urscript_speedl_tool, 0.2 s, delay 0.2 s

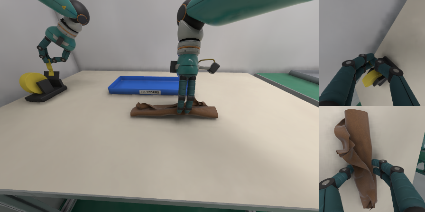R 73 189 267, -3 94 -33, -9 -33 -94, 41, tips 0 -50 145, 12 7 147, -12 9 148. L -474 92 491, -75 65 -9, 58 72 37, 0, tips 0 4 146, 12 -3 147, -12 -4 148. Base. Head 26 34. Camera 223, 0 56 83, 100 0 0

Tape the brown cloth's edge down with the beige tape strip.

speedl(in_tool([0.000, 0.000, 0.000, 0.00, 0.00, 0.00]), a=5) # right
rq_move(203) # right
set_thumb([0.000, 0.000, 0.000]) # right
set_index([0.000, 0.000, 0.000]) # right
set_middle([0.000, 0.000, 0.000]) # right
speedl(in_tool([-0.024, -0.017, -0.003, -0.23, 0.38, -0.50]), a=5) # left
rq_move(255) # left
set_thumb([0.000, 0.000, 0.000]) # left
set_index([0.000, 0.000, 0.000]) # left
set_middle([0.000, 0.000, 0.000]) # left
set_base([0.000, 0.000, 0.00])
set_head([0.00, 0.00])
